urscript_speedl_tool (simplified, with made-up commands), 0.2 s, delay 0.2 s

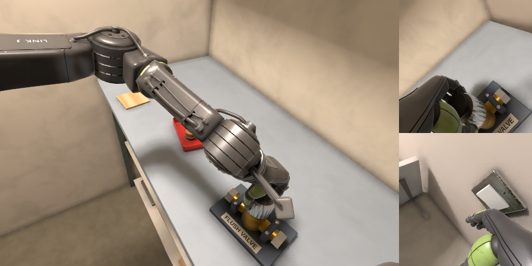R 283 147 104, 61 7 79, 78 -25 -58, 96, tips 15 -12 123, 21 106 124, 4 106 125, -13 107 122, -28 104 102. L 156 433 268, -1 100 0, -88 -1 -48, 50, tips 14 -16 124, 21 -82 125, 3 -80 125, -13 -75 122, -28 -77 109. Camera 1359, 4 67 74, 100 -6 0

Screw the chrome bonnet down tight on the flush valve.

right: speedl(in_tool([0.000, -0.001, 0.002, 0.00, 0.00, 0.00]), a=5)
right: rq_move(0)
right: set_thumb([0.000, 0.000, 0.000])
right: set_index([0.000, 0.000, 0.000])
right: set_middle([0.000, 0.000, 0.000])
right: set_ring([0.000, 0.000, 0.000])
right: set_little([0.000, 0.000, 0.000])
left: speedl(in_tool([0.000, -0.001, -0.002, 0.04, 0.01, 1.49]), a=5)
left: rq_move(160)
left: set_thumb([0.000, 0.000, 0.000])
left: set_index([0.000, 0.000, 0.000])
left: set_middle([0.000, 0.000, 0.000])
left: set_ring([0.000, 0.000, 0.000])
left: set_little([0.000, 0.000, 0.000])
